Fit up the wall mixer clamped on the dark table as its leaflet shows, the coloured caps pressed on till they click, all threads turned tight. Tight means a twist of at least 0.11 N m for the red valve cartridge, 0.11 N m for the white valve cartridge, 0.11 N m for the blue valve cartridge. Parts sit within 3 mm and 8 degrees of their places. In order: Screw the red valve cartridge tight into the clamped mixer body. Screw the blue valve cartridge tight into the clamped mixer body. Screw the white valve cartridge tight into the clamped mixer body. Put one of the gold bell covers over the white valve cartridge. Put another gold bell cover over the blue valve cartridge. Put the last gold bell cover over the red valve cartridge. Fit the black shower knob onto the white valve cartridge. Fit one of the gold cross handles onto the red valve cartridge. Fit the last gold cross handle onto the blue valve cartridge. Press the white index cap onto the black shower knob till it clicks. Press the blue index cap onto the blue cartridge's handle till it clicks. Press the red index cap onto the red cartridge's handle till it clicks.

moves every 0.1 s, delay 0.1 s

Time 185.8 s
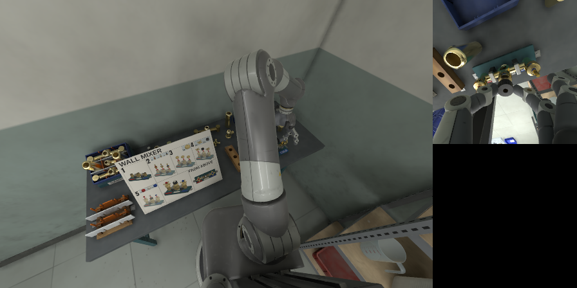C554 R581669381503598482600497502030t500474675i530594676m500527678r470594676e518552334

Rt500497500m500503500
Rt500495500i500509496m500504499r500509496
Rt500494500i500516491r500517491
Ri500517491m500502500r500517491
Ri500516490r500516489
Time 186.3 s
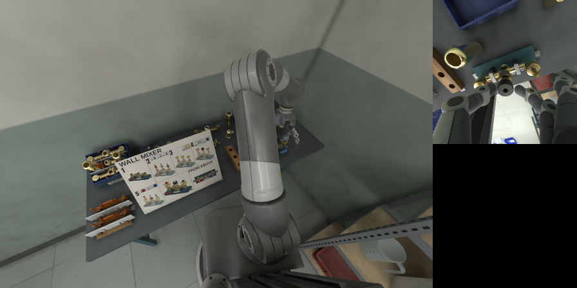C554 R581669382503598482600497502039t500469675i530602672m500531678r470602673e518551334

Rt500499501i500513491r500514489
Ri500511491r500511491
Ri500508494r500507494
Rr500504497
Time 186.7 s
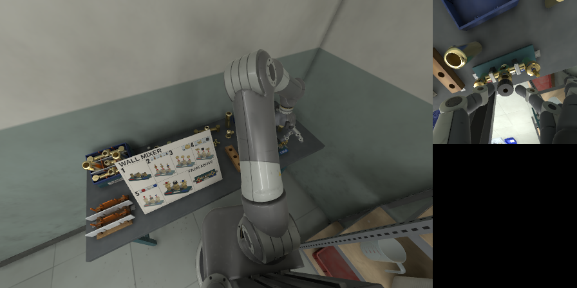C554 R581669382503598482600497502042t500466676i530620661m500532678r470621660e518551334

hold
hold
R500498500
R500495500
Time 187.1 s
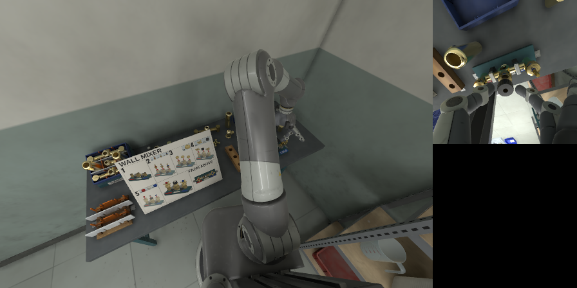C554 R581669381503598482600497502042t500466676i530625657m500532678r470625657e518551334

R500492499502500500500
R500490498505500499500
R499492497510500498500
R499495496514500497500
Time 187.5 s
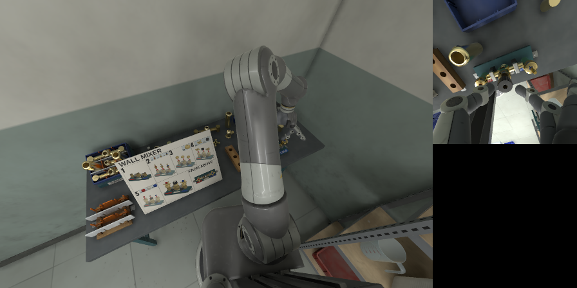C554 R581665381504599488600496501042t500466676i530624657m500532678r470625657e518548331

R500497496515500497500
R500498497513500497500
R500499498510500498500
R500499498507500498500
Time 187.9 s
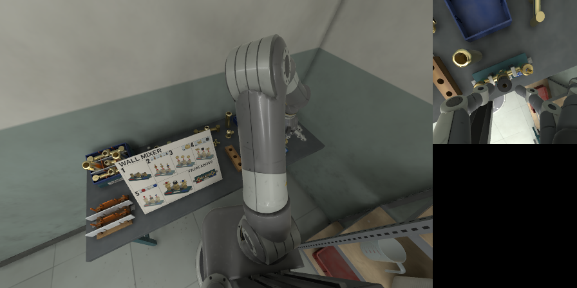C554 R581664380509599508600491500042t500466676i530624657m500532678r470625657e517539319

R500499499505500499500
R500500500503500500500
R500500500502500500500
hold
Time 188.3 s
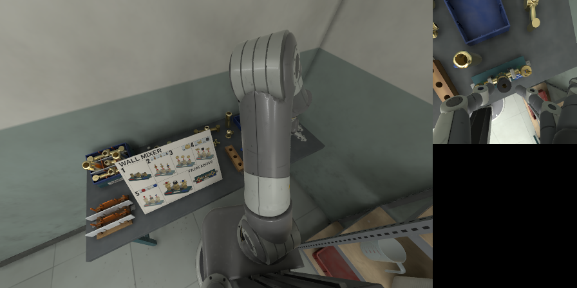C554 R581664380510598515600490500042t500466676i530624657m500532678r470625657e519536315

hold
hold
hold
Rt500509500m500491500
Rt500513500m500488500
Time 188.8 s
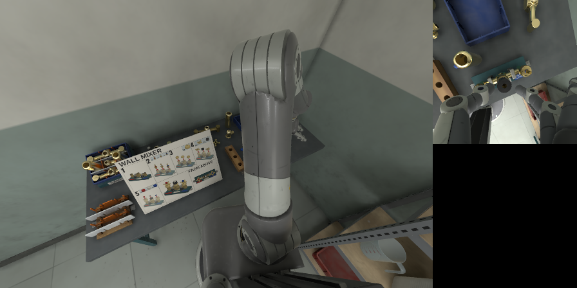C554 R581664380510598515600490500042t500467676i530624657m500532678r470625657e519536314

Rt500513500m500488500
Rt500504499m500494499r500499501
Rt500514495i500497503m500479492r500496503
Rt500504499i500499500m500495499r500499500
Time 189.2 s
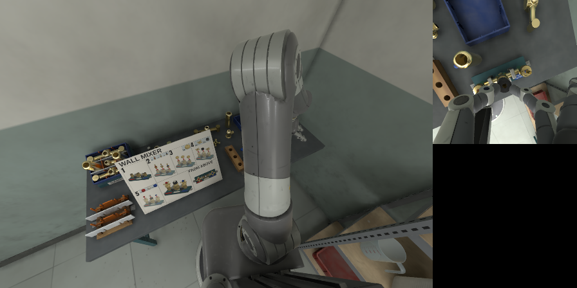C554 R581664380510598515600490500017t500479676i530624657m500519678r470624657e519536314

Rt500512496i500498502m500484494r500497502
Rt500497502i500502498m500507504r500503498
hold
hold
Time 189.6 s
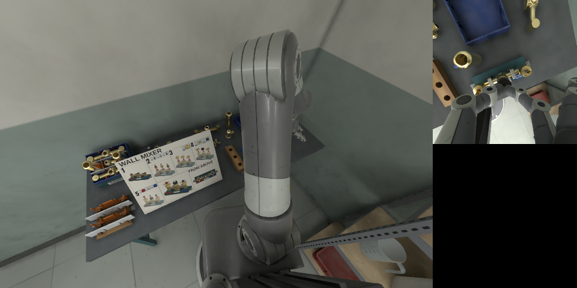C554 R581664380510598515600490500002t500485674i530623658m500510676r470624658e519536314

R500503500i500503497
R500506500i500505496
R500507500m500501500
R500508500i500502498
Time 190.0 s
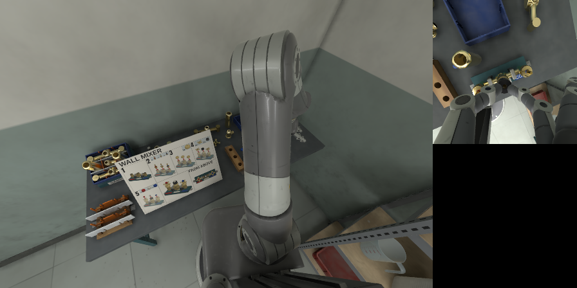C554 R581665380510598515600490500010t500482675i530624658m500516678r470624658e519536315

R500512500
R500515500t500499501m500501501
R500517501t500501500i500499501m500498500
R500517501t500505498i500495505m500491497r500497502
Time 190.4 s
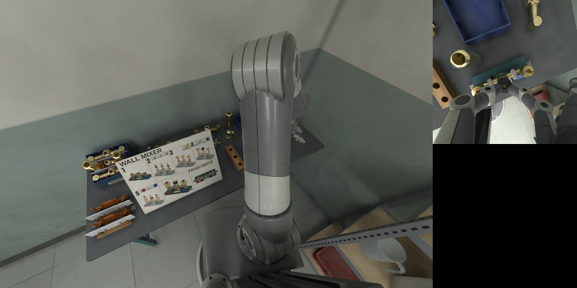C554 R581667380510598515600490500011t500482675i530625657m500516677r470624658e519537317

R500517501t500510497i500493506m500485495r500493506
R500517501t500510497i500492506m500485495r500491507
R501518500t500509497i500491507m500488496r500493505
R501521500t500506498m500493498r500496503
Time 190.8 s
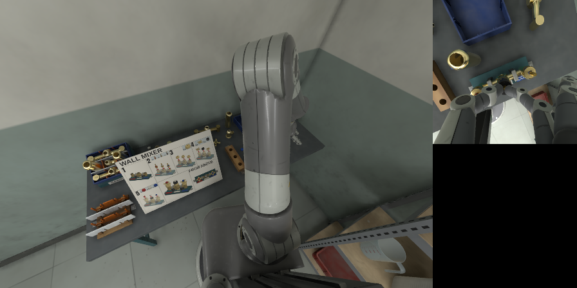C554 R581669381510598516600490500002t500485674i530614666m500510674r470613667e520538319

R501522500t500502500m500499501r500501499
R501523500t500501501i500504497m500501503r500506496
Ri500507495r500508494
Ri500508494m500500503r500509493
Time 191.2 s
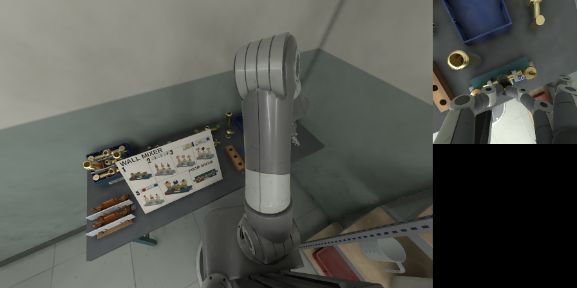C554 R581670381509598517600491499002t500485673i530610669m500510673r470610669e521538319

Ri500507494r500508494
Ri500505496
R501520499r500506495
R501515499
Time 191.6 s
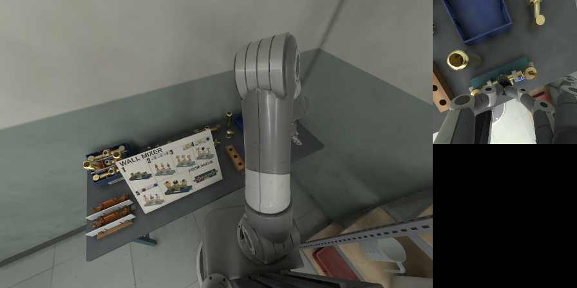C554 R581670381509598517600491499003t500484673i530616664m500510673r470618663e521538319

R501510499
R501505499t500501501i500502498
R500501499m500501503r500504497
R500501499t500498500i500503498m500505503r500505496
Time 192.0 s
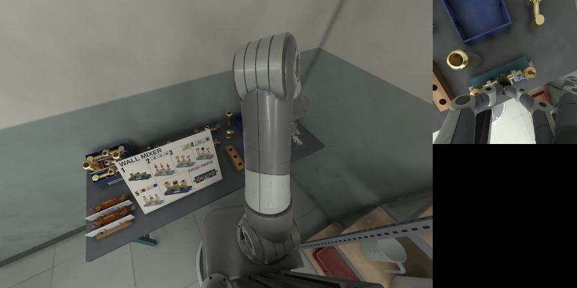C554 R581669380509598516600491500002t500484674i530618662m500509674r470617664e520538318

Rt500493501i500505496m500512504r500505496
Rt500489501m500516503r500505496
R500501500t500489501i500504496m500515503
Rt500493501i500503497m500514503
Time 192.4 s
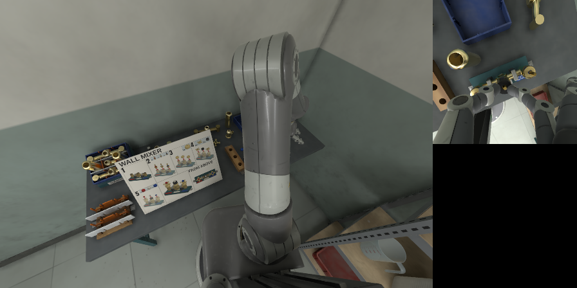C554 R581669380510598515600490500017t500477675i530622659m500517676r470623659e520538317

Rr500502498
Rt500499500m500502500
Rm500499500
R500497500m500498500r500503497
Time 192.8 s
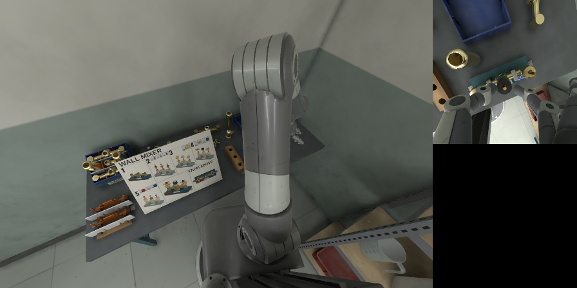C554 R581670380510598515600490500032t500472676i530625657m500528678r470623659e520538318

R500493500
R500493500
R500496500
hold
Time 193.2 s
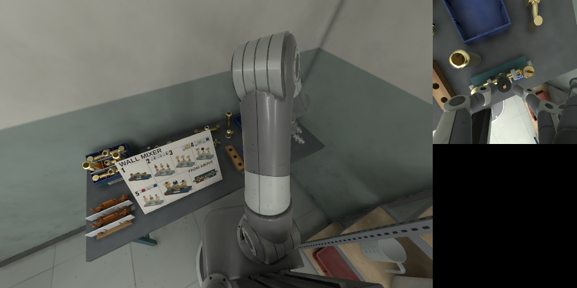C554 R581667380510598515600490500031t500472676i530625657m500526678r470623659e519537316

hold
hold
R500494500t500495500m500505500
R497488501500499500500
R483486507501495499500
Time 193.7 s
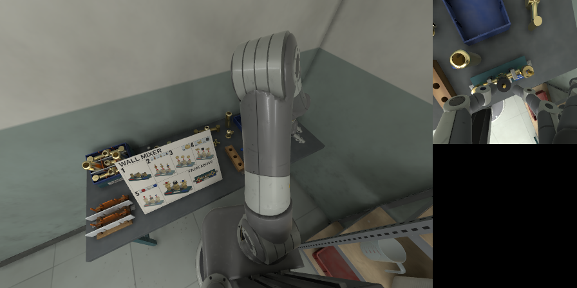C554 R581666380510598515600490500032t500471676i530625657m500527678r470622659e519536315

R468489513501491498500
R457493518502487498500
R452495520503485498500
R452496520505484498500
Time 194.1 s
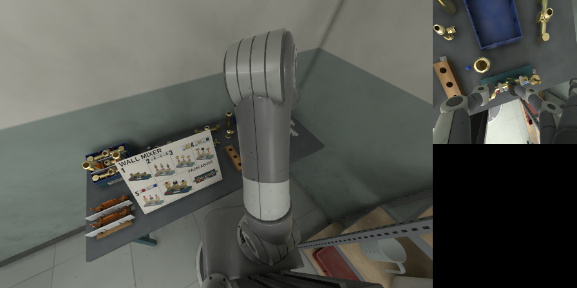C554 R569661385510598519598488512040t500467676i530625657m500531678r470622659e515534309

R452496519506483499500e492496488
R453496518505483499500e494497491
R454497518505483499500e498497493
R456497519506483499500e499498494
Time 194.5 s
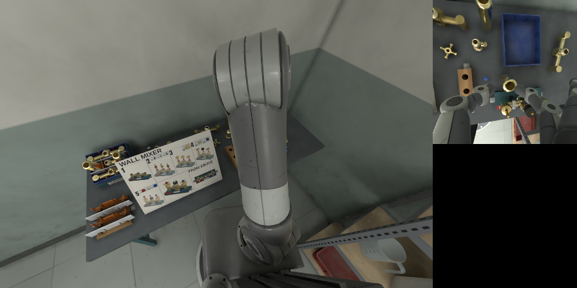C554 R548659395507596528592483536040t500467676i530625657m500531678r470622659e511532304

R457496518506483499500e499499496
R458496517505482499500
R458496517505482499500
R459497517505483498500
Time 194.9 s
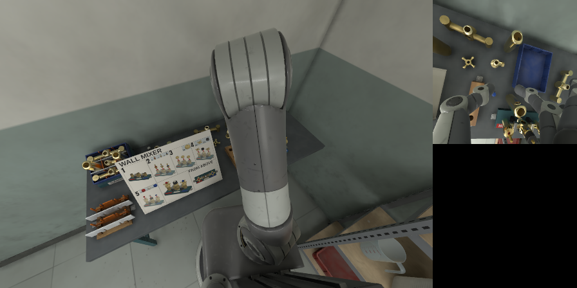C554 R528658403501593536579477558040t500467676i530625657m500531678r470622659e510532303

R458496517504483497500
R456496514503482497500
R456496510502482497500
R456496504501482496500
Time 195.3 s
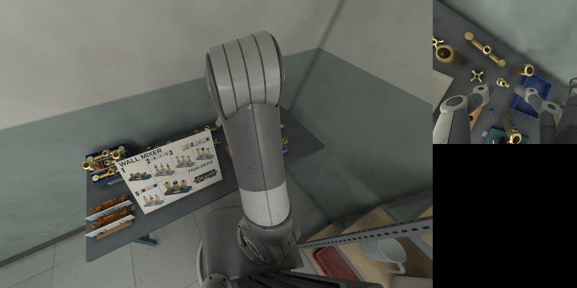C554 R509656411494591541559470575040t500467676i530625657m500531678r470622659e508533304

R454496499500482496500
R454496494499483496500
R457496490497483495500
R458496485496483495500
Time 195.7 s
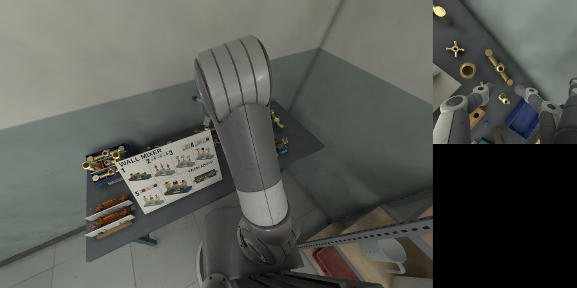C554 R489654411490592538534467588040t500467676i530625657m500531678r470622659e503534304

R459497481495484495500
R462500478494484494500e485503495
R463504477493484494500e484506497
R464512478493485494500
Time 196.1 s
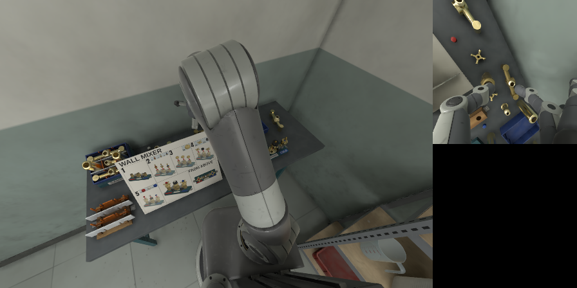C554 R471653403489595528508473596040t500467676i530625657m500531678r470622659e497535302

R467521480492485494500
R474532484492485494500
R481540489491485494500
R489545495491486495500
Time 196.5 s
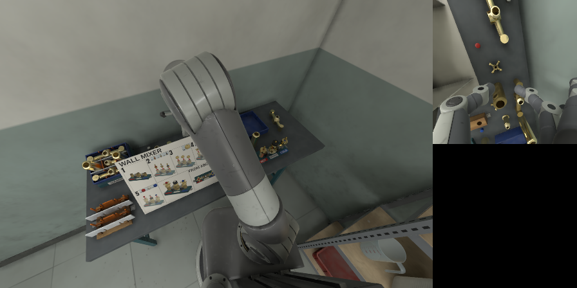C554 R456662394494599515483484597040t500467676i530625657m500531678r470622659e489541305

R495545499492488495500
R499538500494490497500
R500529500497493499500
R501518500499496500500
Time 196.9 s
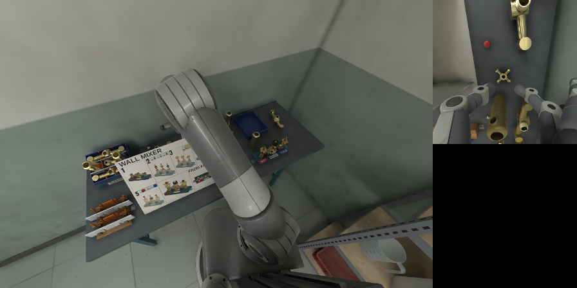C554 R453681392500600502463499593040t500467676i530625657m500531678r470622659e483553317

R500511500499498500500
R500506500
hold
R501500500
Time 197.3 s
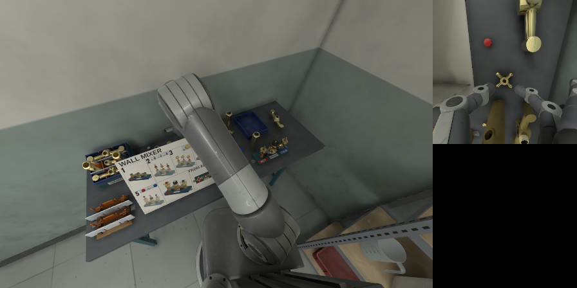C554 R453687392500600500460501592040t500467676i530625657m500531678r470622659e481557320

hold
hold
hold
R500503500
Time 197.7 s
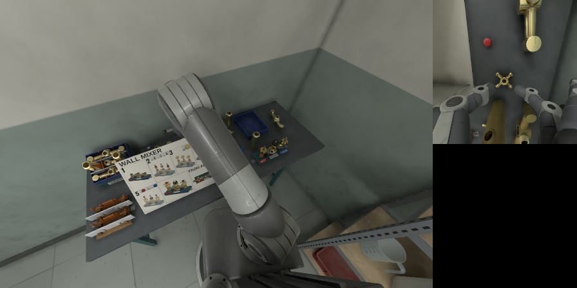C554 R453688392500600500460500592040t500467676i530625657m500531678r470622659e482557320

R500508500500499500500
R501516499
R501521499501499500500
R501519499
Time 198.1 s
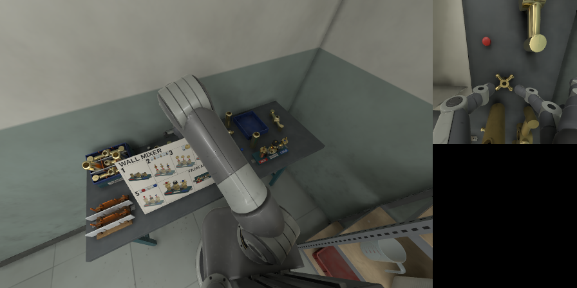C554 R453693392500600500459500591040t500467676i530625657m500531678r470622659e481559322

R500513500500499500500
R500508500
R500503500
hold
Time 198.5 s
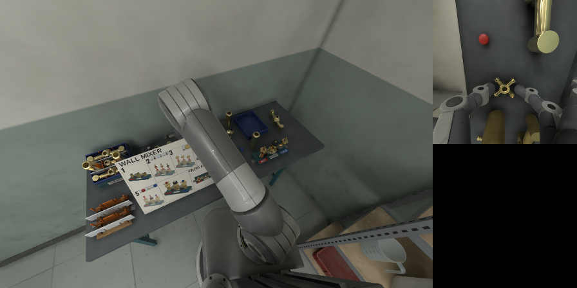C554 R453698392500600500458500591040t500467676i530625657m500531678r470622659e480562324

R500500500
hold
hold
Rt500504500m500496500r500502498
Rt500505500m500495500
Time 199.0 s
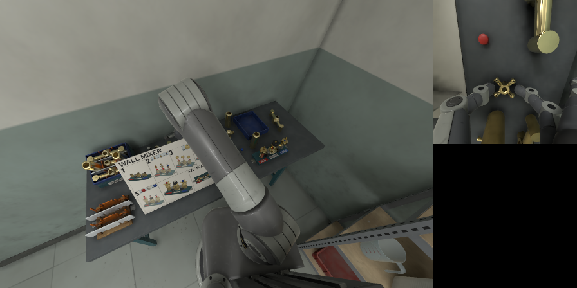C554 R453698392500600500458500591040t500467676i530625657m500531678r470622659e480562324

Rm500495500
Rt500505500m500495500
Rt500504500m500495500
Rt500504500m500495500
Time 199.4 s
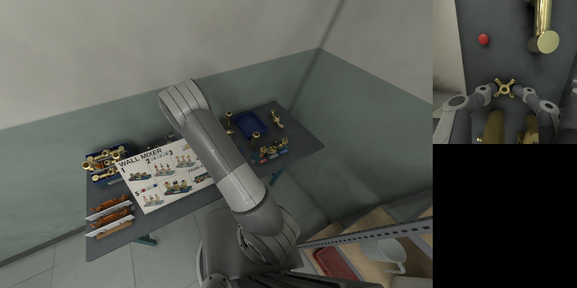C554 R453698392500600500458500591030t500472676i530625657m500525678r470621660e480562324

Rt500504500m500495500
Rt500504500m500495500
Rt500504500m500495500
Rt500499500m500499500
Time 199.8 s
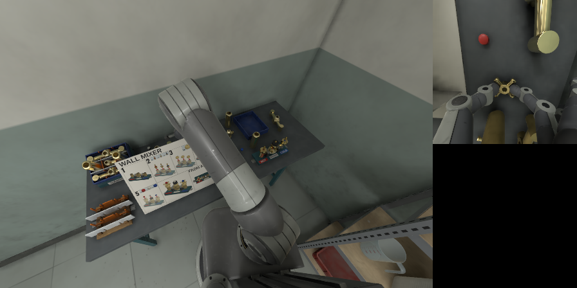C554 R453698392500600500458500591020t500477676i530625657m500520678r470621660e480562324

Rt500504499i500498502m500492497r500502498
Rt500509496i500493506m500484493r500498501
Rt500514495i500493506m500480491r500494505
Rt500513495i500492506r500493505
Ri500492506r500494504
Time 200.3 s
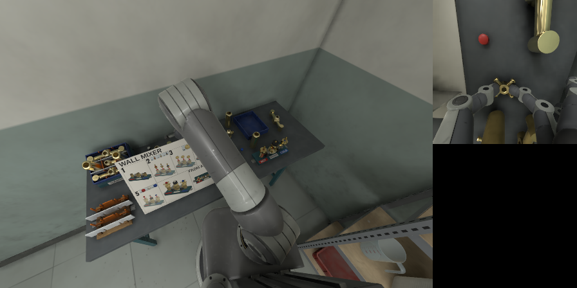C554 R453698392500600500458500591016t500478675i530620661m500517677r470616664e480562324

Ri500492506m500481492r500496503
Ri500492505
R500498500i500492505r500502499
R500493500i500492505
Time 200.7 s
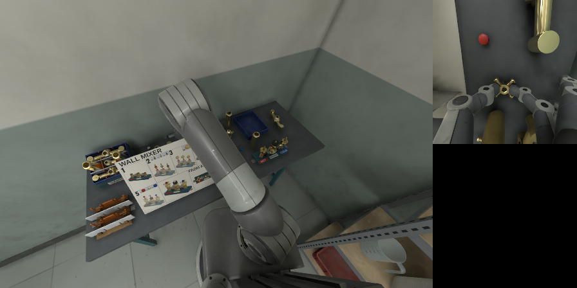C554 R453698392500600500458500591015t500478675i530610668m500517677r470608670e480562324

R500486500i500492505r500499500
R501473499502498501500i500493504e505482487
R501461499505497503500r500498501e511473480
R501452498507495504500r500495503e518467476
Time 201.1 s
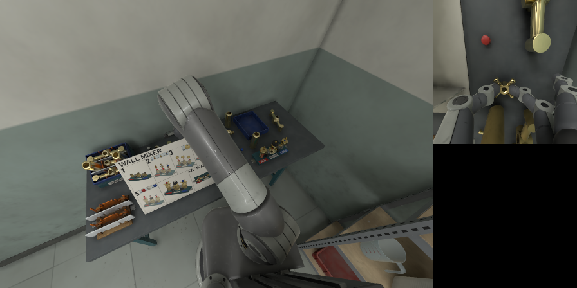C554 R454692392500600501457499590015t500478675i530600674m500517677r470607670e481558321

R503449499508494504500i500498501r500494503e522465474
R507449503509494505500e525467474
R512451507510494504500r500496502e528470476
R522457512510493503500i500499500r500495502e530475481
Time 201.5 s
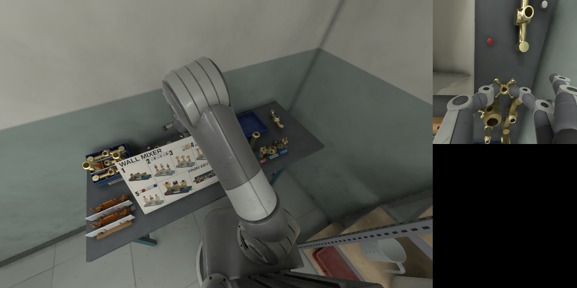C554 R455670393492599514450484585015t500478675i530598675m500517677r470601673e490543309

R530465518510493502500
R537477523510494501500i500499500r500496502
R542487525510493499500i500498501r500497501
R546494523509493497500
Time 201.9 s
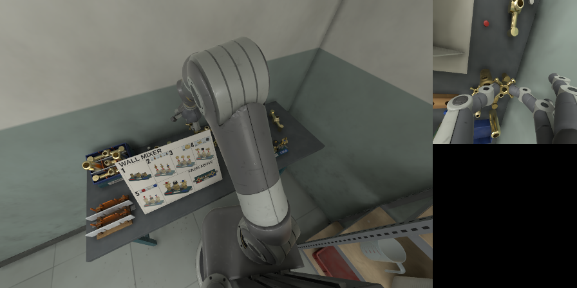C554 R467654400486595528443469576015t500478675i530596676m500517677r470596676e503534303

R547497520508494496500
R549498512507494495500
R551498504505493494500
R551497496503493493500
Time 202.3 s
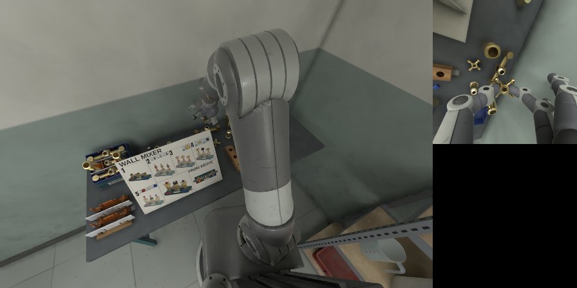C554 R488653408488592538433464565015t500478675i530595677m500517677r470594676e513531303

R550497489501494492500
R548497482498494492500
R546497478496493493500
R546498476495493493500
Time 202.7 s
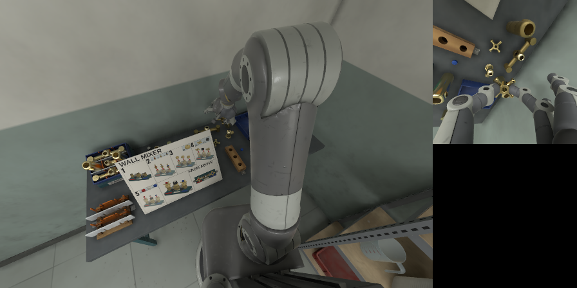C554 R510652404494592539423471557015t500478675i530595677m500517677r470594676e521528298

R545498475493494493500
R544497475491494494500
R545497475490494494500
R546498476489494495500
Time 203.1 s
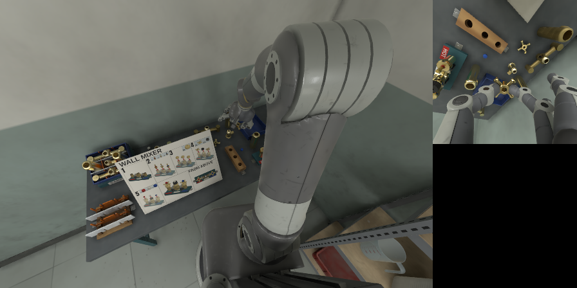C554 R530650392499595530415484550015t500478675i530595677m500517677r470594676e528525293

R545499476489494496500
R544503476489494498500
R544509476489494499500
R539519480490495500500
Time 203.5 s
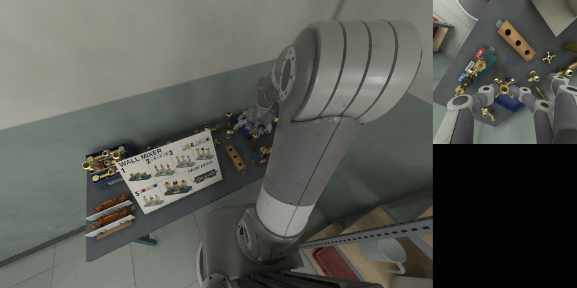C554 R550651381502599515410495543015t500478675i530595677m500517677r470594676e532525292

R530526485491495500500e503509526
R518527490493496500500e500510526
R508524496496498500500
R503517499
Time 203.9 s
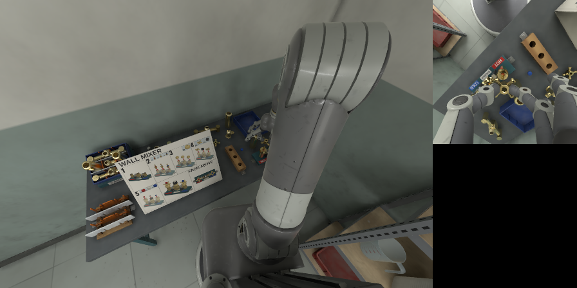C554 R563661373500600502407500536015t500478675i530595677m500517677r470594676e534528301

R501510500
R500505500500499500500
R499502499
hold
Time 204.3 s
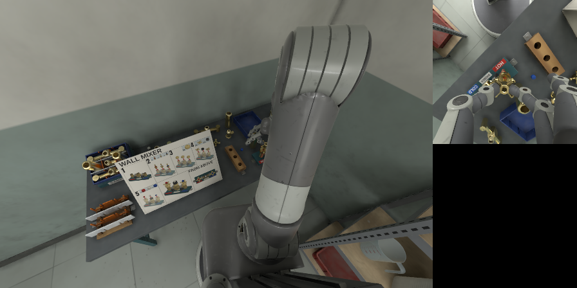C554 R564666373500600500406500535015t500478675i530595677m500517677r470594676e534530306

hold
hold
hold
R500501500
R500503501
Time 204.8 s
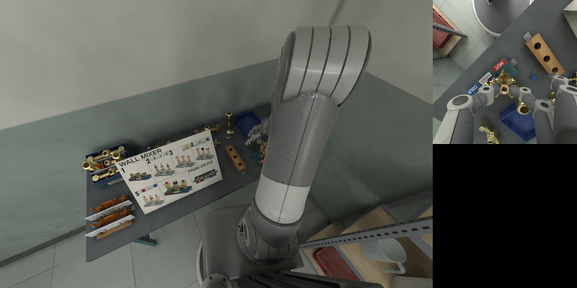C554 R564666373500600500406500534015t500478675i530595677m500517677r470594676e534530306

R500505501
R501505500
R501505499
R500505500
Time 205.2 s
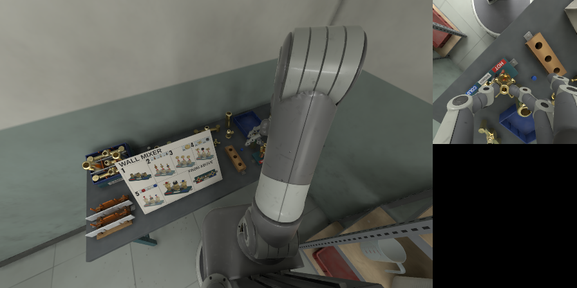C554 R564669373500600500406500534015t500478675i530595677m500517677r470594676e534531307

R500505500
R500505500
R500505499
R500505500
